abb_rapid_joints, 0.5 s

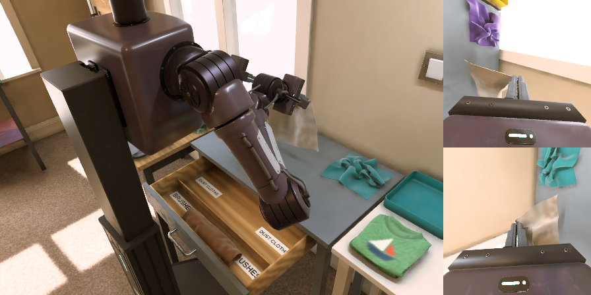R joints 4 35 -43 135 53 -68 -89, 497 -158 1102, 84 0 -55, -55 1 -84, 2. L joints 43 42 -68 131 -12 -87 -3, 496 63 1115, 84 0 -54, 54 0 84, 2. Torso joints 848. Base. Camera -280 -684 1613, 50 63 -59, 73 -68 -10
T_ROB_R: MoveAbsJ [4.2,35.0,-43.4,134.9,52.7,-68.1,-88.8], vmax, fine, tool0;
T_ROB_R: g_MoveTo 1.8;
T_ROB_L: MoveAbsJ [43.1,42.2,-68.3,131.0,-12.2,-86.7,-3.4], vmax, fine, tool0;
T_ROB_L: g_MoveTo 1.8;
Set_torso [847.7];
Set_base [0.0,0.0,0.0];

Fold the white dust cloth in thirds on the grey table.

T_ROB_R: MoveAbsJ [5.3,35.6,-44.9,134.9,54.5,-68.2,-89.3], vmax, fine, tool0;
T_ROB_R: g_MoveTo 3.6;
T_ROB_L: MoveAbsJ [43.2,42.8,-68.4,131.5,-12.2,-86.5,-3.1], vmax, fine, tool0;
T_ROB_L: g_MoveTo 3.6;
Set_base [19.3,-25.7,-5.0];
